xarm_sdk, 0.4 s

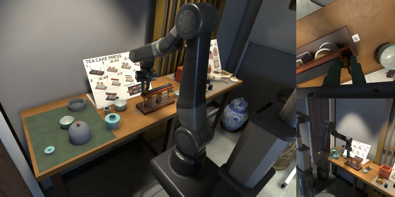R 465 -42 943, 0 0 -100, 31 95 0, 17. Base. Camera -211 476 1472, 64 -52 -56, -59 -81 7
arm.set_servo_cartesian([464.8, -41.8, 943.4, -179.9, -0.2, 161.7])
arm.set_gripper_position(132)
base.move(0.0, 0.0, 0.0)

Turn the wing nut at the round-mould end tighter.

arm.set_servo_cartesian([465.5, -41.2, 943.0, -180.3, -0.4, 139.8])
arm.set_gripper_position(0)
